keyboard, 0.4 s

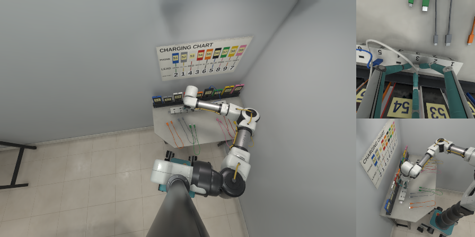R 70 1030 509, -4 99 15, -98 -7 19, 24, tips 0 -19 199, 15 10 199, -16 9 199. Base. Camera 1080, 0 93 36, 100 0 0

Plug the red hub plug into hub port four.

> r17 thumb 0 -1 0 index 1 0 0 middle -1 1 0
